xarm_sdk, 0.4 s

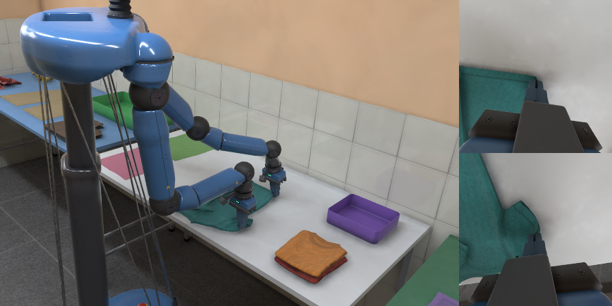R 435 -98 29, 4 3 -100, 43 -90 -1, 3. L 668 112 19, 20 8 -98, 43 -90 2, 3. Base. Camera -105 -1432 953, 31 86 -40, 95 -31 5
right.set_servo_cartesian([435.5, -98.1, 29.4, -179.4, -2.8, 25.7])
right.set_gripper_position(27)
left.set_servo_cartesian([667.8, 111.9, 19.3, 179.1, -12.3, 25.6])
left.set_gripper_position(30)
base.move(0.0, 0.0, 0.0)

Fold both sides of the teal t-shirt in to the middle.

right.set_servo_cartesian([422.7, -77.7, 62.0, -176.4, -8.3, 25.3])
right.set_gripper_position(23)
left.set_servo_cartesian([663.6, 118.1, 31.0, 175.9, -14.2, 26.8])
left.set_gripper_position(24)
